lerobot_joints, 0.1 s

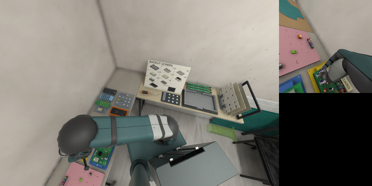R joints -83 51 111 -21 0, 116 551 883, 0 3 -100, 13 99 3, 3, tips 15 35 124, 16 60 125, 7 45 62. Torso joints 745. Base. Camera 6 151 1684, 51 -18 -84, -32 -95 0
{"j1.pos": -82.6, "j2.pos": 51.0, "j3.pos": 110.8, "j4.pos": -20.8, "j5.pos": 0.1, "grip.pos": 3, "thumb_x.pos": 15.3, "thumb_y.pos": 34.7, "thumb_z.pos": 123.7, "index_x.pos": 15.6, "index_y.pos": 60.2, "index_z.pos": 124.7, "middle_x.pos": 6.8, "middle_y.pos": 44.8, "middle_z.pos": 62.5, "t1.pos": 745.4, "forward.pos": 0.0, "left.pos": 0.0, "turn_left.pos": 0.0}

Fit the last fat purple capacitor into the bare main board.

{"j1.pos": -84.8, "j2.pos": 49.1, "j3.pos": 117.0, "j4.pos": -25.0, "j5.pos": 0.2, "grip.pos": 0, "thumb_x.pos": 16.9, "thumb_y.pos": 44.7, "thumb_z.pos": 120.7, "index_x.pos": 16.9, "index_y.pos": 50.5, "index_z.pos": 121.7, "middle_x.pos": 6.7, "middle_y.pos": 45.0, "middle_z.pos": 63.3, "t1.pos": 745.4, "forward.pos": 0.0, "left.pos": 0.0, "turn_left.pos": 0.0}
